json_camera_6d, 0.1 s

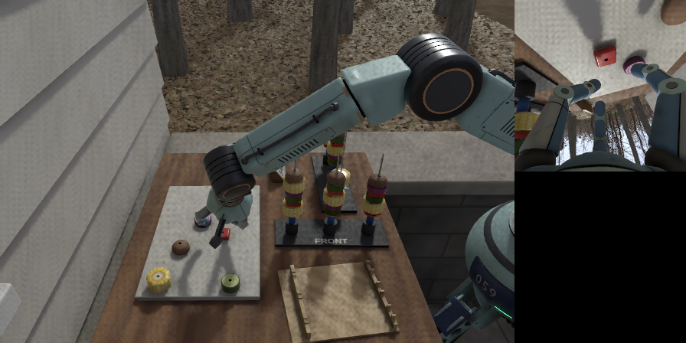R -61 101 890, -6 40 92, -70 -67 25, 52, tips 0 -8 146, 48 28 147, -33 19 147. Base. Camera 656, -1 -82 -57
{"arm": {"position": [-0.061, 0.101, 0.890], "rotation": [-0.715, 0.624, -0.315, -0.697, -0.672, 0.250], "gripper": 0.052, "thumb": [0.000, -0.008, 0.146], "index": [0.048, 0.028, 0.147], "middle": [-0.033, 0.019, 0.147]}, "base": [0.000, 0.000, 0.000]}

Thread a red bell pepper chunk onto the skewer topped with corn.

{"arm": {"position": [-0.061, 0.109, 0.895], "rotation": [-0.707, 0.629, -0.323, -0.705, -0.667, 0.243], "gripper": 0.051, "thumb": [0.000, -0.008, 0.146], "index": [0.049, 0.028, 0.147], "middle": [-0.033, 0.019, 0.147]}, "base": [0.000, 0.000, 0.000]}
